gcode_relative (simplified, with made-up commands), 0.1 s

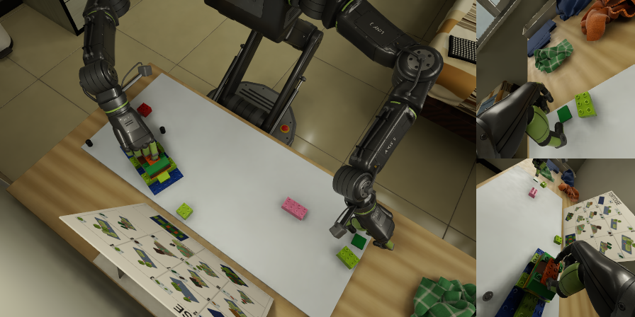R 585 56 99, 1 0 -100, 28 96 0, 20, tips 15 25 124, 15 75 125, 6 45 63, -10 43 56, -22 42 51. L 435 638 40, -1 0 -100, 7 -100 0, 29, tips 16 -16 107, 16 -77 107, 6 -43 74, -10 -41 66, -21 -39 59. Base. Camera 808 480 877, -39 -25 -89, -58 81 3

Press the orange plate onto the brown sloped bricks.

T1 G91 G1 X0.0 Y0.0 Z0.0 A0.0 B0.0 C0.0 S5.2
T2 G91 G1 X0.3 Y0.0 Z-9.6 A0.0 B-0.2 C0.2 S28.9
